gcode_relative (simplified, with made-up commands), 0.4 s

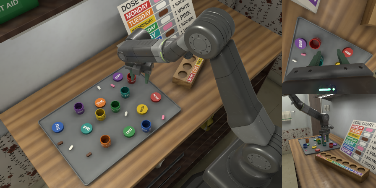R 617 42 913, 0 0 -100, -87 -50 0, 53. Base. Camera 45 540 1856, 44 -39 -81, -68 -74 -2

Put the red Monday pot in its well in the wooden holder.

G91 G1 X45.6 Y-0.3 Z-1.5
